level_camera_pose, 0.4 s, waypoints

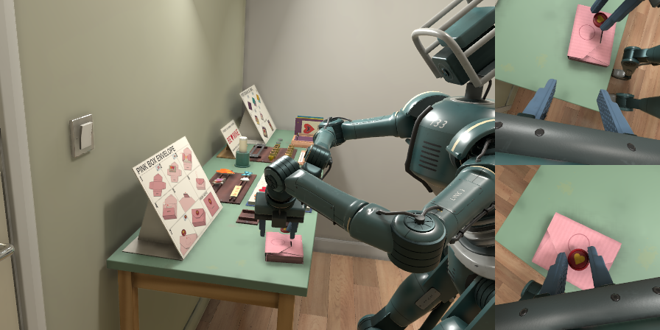R 129 522 1174, -39 88 -27, -57 0 82, 30. L 92 470 1016, 3 87 50, 100 1 -8, 60. Base. Camera 597, 1 29 96, 100 -4 0
R532631544461588473443500582030 L523618504503587550600501492060 B500500500

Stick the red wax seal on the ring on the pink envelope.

R527636541461588473443500582025 L523618504504586550600501492060 B501500500
